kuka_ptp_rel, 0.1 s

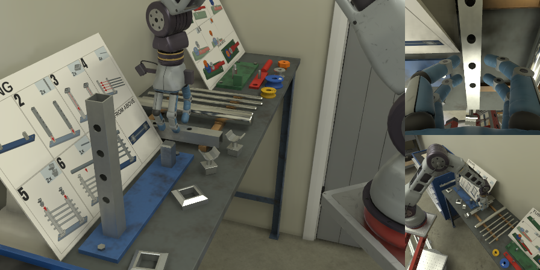R joints 60 37 102 0 42 69, 558 -489 57, 0 1 -100, -64 -77 0, 36, tips 18 -26 146, 18 26 146, -18 26 147, -18 -26 147. Torso joints 419. Base. Camera 819 445 539, -30 -83 -47, -94 34 0

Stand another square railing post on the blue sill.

PTP_REL {A1 -0.01, A2 0.40, A3 0.05, A4 0.00, A5 -0.45, A6 0.01}
